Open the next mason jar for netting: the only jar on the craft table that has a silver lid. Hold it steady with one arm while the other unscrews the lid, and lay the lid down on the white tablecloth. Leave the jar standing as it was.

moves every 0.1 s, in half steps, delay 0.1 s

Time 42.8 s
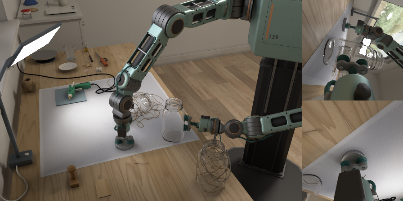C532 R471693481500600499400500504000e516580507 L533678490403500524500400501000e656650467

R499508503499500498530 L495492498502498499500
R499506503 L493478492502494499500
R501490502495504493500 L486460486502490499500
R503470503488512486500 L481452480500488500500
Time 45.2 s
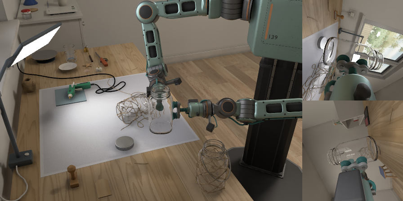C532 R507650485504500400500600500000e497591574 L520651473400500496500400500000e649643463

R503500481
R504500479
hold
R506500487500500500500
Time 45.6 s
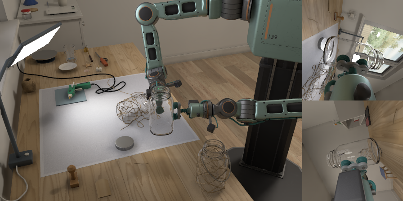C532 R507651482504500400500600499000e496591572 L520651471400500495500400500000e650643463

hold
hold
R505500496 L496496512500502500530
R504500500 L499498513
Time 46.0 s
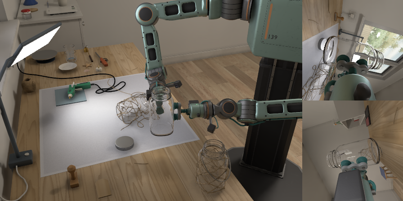C532 R507651482504499400500600499000e496591571 L520651471400500495500400500000e650643463

L512498513500502500500
L530496510499504498500
L558498498494504491500
R501494497500500500500 L576492497490508487500
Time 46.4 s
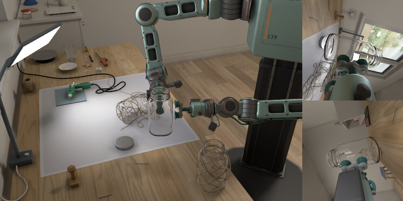C532 R507651482503500400500600500000e496591571 L525651473400502497498400501040e656644458

R493488492500508500500 L582484495482514477500
R479482485500520500500 L577478493477520468500
R453480474498532501500 L560478493472522462500
R427484465498540501500 L539480495470522458500
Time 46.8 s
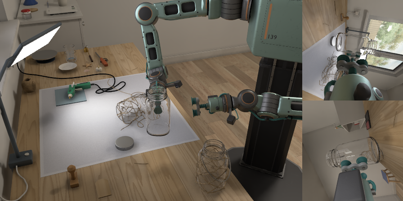C532 R503649479492500400500600500000e496591571 L541647473402521506480403516040e667634442

R410492463500544500500 L524480495470524458500
R403496462500548500500 L519480493469524456500
R404498465500552500500 L517480493470522458500
R409502472500554500500 L514482492473520459500
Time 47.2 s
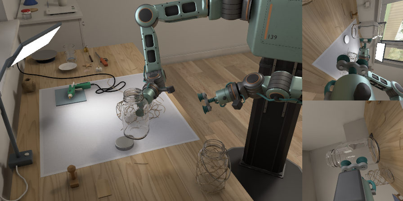C532 R483647471459500409500600500000e496593562 L546643472415551513458419541040e660613432

R412508479501556502500 L510486494478516466500
R418512488501556502500 L507490495483512474500
R425516496500556500500 L503496497490506485500
R434518503500554500500 L502498499
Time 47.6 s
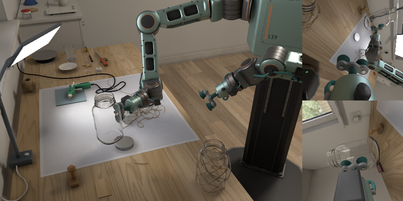C532 R464650468425500434500600500000e498598550 L548640470429570513448437557040e652600432

R444520510500554500500
R449522518500556500500
R457526526500556500500
R464528534501554502500
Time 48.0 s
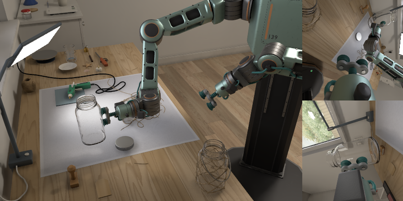C532 R452655470404500471500600500000e502606541 L548640470430571512447438558040e652600432

R472532544501554502500
R480534551500554500500
R490538560500554500500
R499544567500554500500
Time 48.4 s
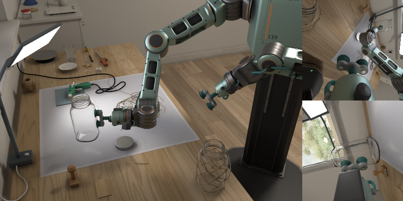C532 R446662480401500512500600500000e508617536 L548640470430571512447438558040e652600432

R507548571500550500500
R512548568502544499500
R513544549502530499500
R509540527501514502500
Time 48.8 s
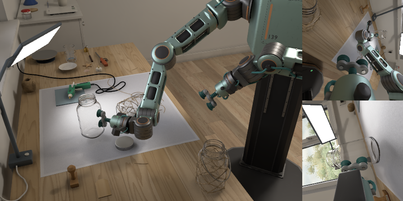C532 R448672495411500546500600500000e516628533 L548641470430571512447438558040e652600432

R504528511501504502500
R501516504
R501514502
hold
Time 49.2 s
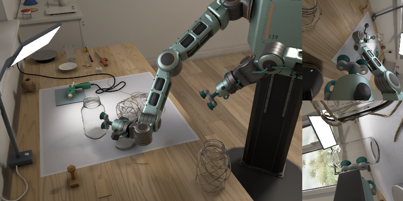C532 R449676497413498549498600501000e519631531 L549640470430570512447438557040e652600432

hold
hold
hold
L492502501
L490502502
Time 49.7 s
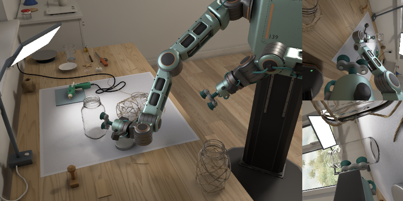C532 R449676497413498549498600501000e519631531 L549640470430570512447438557040e652600432

hold
hold
R499512503499500496530
R499510503
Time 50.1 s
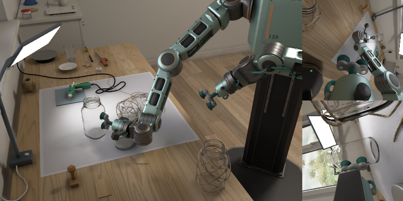C532 R449676497413498549498600501000e519631531 L548640470430571512447438558040e651600432

R499506503
hold
R500498500
R515494494499498498500 L503498501500502500500
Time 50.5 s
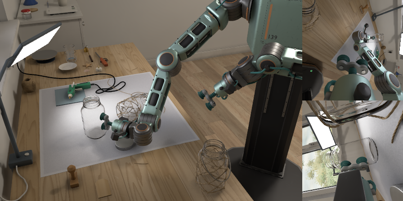C532 R448677497413500549500600501040e518631532 L547641470430571512447438558040e651600432

R526492485501496493500
R541484479505490481500
R549472478510484470500
R545462484515480462500
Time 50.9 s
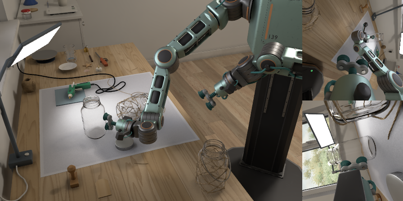C532 R455674493411507544510599503040e512623536 L548641470431571513447438558040e651600432

R539458489514478455500
R529456491515476453500
R521460494515474453500
R517462495514474454500
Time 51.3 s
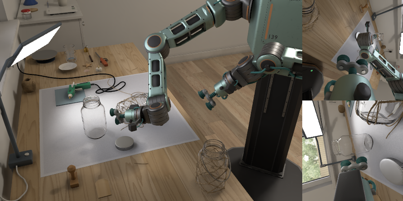C532 R463665491411534531540590518040e505617550 L548640471430571513447438558040e651600432

R516464496514476455500e506526543
R512466497515476457500
R509470496514478460500
R506478500511482468500
